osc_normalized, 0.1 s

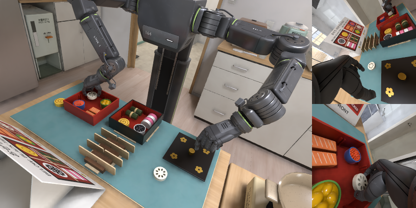R 419 -149 774, -20 -17 -96, 64 -77 0, 25, tips 13 14 104, 12 66 105, 5 37 58, -8 34 52, -18 33 47. L 487 401 871, 0 0 -100, -62 78 0, 37, tips 12 -5 105, 13 -73 106, 5 -36 62, -8 -34 55, -18 -33 50. Base. Camera 927 381 1281, -75 -31 -59, -48 86 17

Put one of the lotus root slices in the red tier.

[-0.002, 0.000, -0.027, 0.000, 0.000, 0.000, 0.75, 0.000, 0.000, 0.000, 0.000, 0.000, 0.000, 0.000, 0.000, 0.000, 0.000, 0.000, 0.000, 0.000, 0.000, 0.000, 0.000, 0.000, 0.000, 0.000, 0.000, 0.000, 0.09, 0.000, 0.000, 0.000, 0.000, 0.000, 0.000, 0.000, 0.000, 0.000, 0.000, 0.000, 0.000, 0.000, 0.000, 0.000, 0.000, 0.000, 0.000]
